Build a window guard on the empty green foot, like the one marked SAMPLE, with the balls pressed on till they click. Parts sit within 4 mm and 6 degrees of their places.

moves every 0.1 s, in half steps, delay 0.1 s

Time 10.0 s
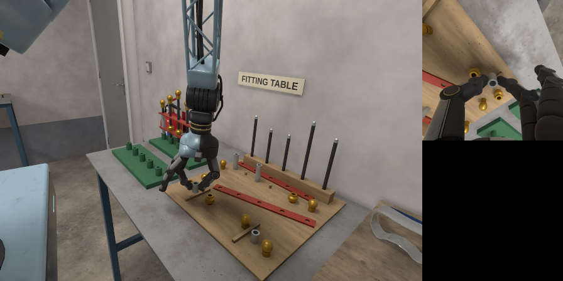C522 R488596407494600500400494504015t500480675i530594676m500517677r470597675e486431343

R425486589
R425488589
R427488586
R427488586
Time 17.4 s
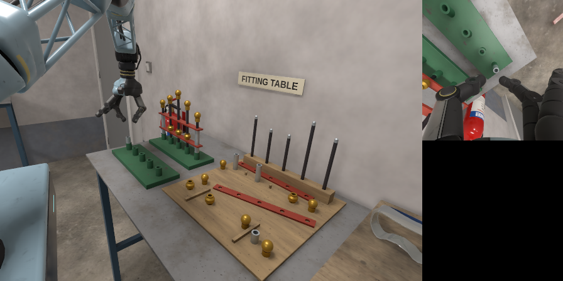C522 R413570495494600501400494504027t500474675i530623659m500524677r470620661e442462390

R574430440t500499500i500501499m500500501r500505495
R581444433500498502500t500502499i500499500m500496499r500504497
R587462428t500499501i500502498m500502501r500503497
R591474428500500500500
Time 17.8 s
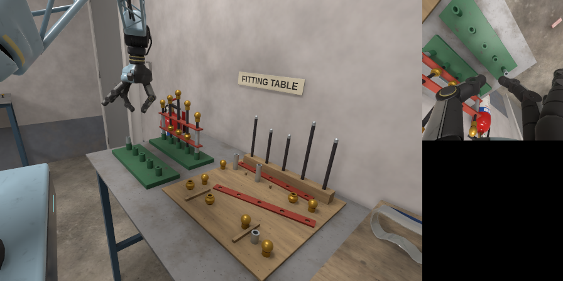C522 R428556483493600503400493503024t500474675i530623658m500522677r470623658e452447377

R593484426500500502500m500502501
R593490428
R597496431500498502500e540460439
R602496435
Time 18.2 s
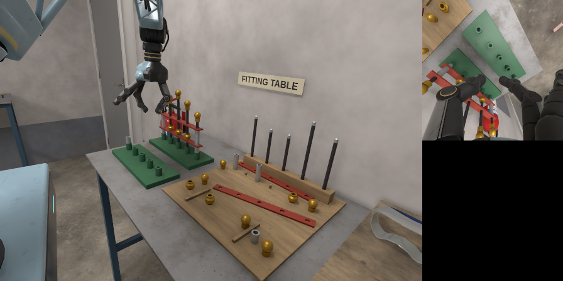C522 R446553468492600504400492502027t500473676i530625656m500524678r470624657e462435363

R604496440502500500500
R607496446502500500500
R610498456
R613498464500500502500
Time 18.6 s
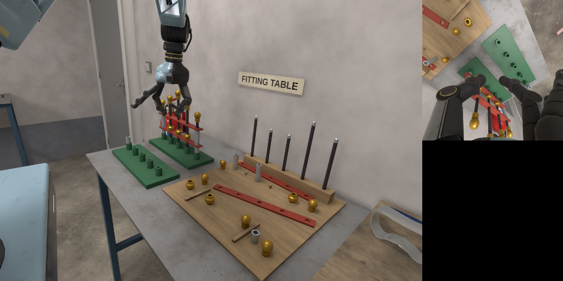C522 R470553455491599505400491501027t500473676i530625656m500524678r470625657e472429350

R616498471500500502500
R616496477502498502500
R617496485
R618496493
